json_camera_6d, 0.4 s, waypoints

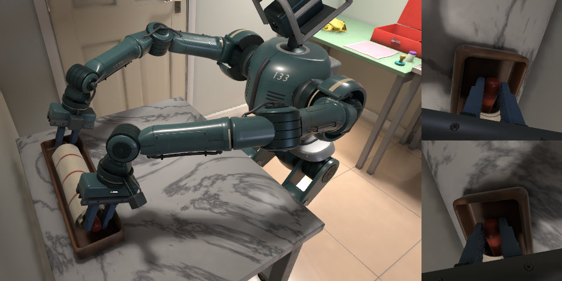R -415 15 870, -40 84 37, 75 6 66, 23. L -249 179 665, -41 84 36, -74 -7 -66, 23. Base. Camera 595, 6 -80 -60
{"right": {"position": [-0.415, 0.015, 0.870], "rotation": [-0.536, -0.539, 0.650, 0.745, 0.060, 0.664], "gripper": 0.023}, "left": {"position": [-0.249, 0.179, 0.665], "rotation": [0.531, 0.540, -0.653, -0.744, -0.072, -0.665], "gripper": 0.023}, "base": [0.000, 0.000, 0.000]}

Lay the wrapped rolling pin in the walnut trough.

{"right": {"position": [-0.416, 0.015, 0.872], "rotation": [-0.535, -0.539, 0.651, 0.746, 0.062, 0.664], "gripper": 0.033}, "left": {"position": [-0.248, 0.180, 0.666], "rotation": [0.539, 0.537, -0.649, -0.739, -0.068, -0.670], "gripper": 0.033}, "base": [0.000, 0.000, 0.000]}
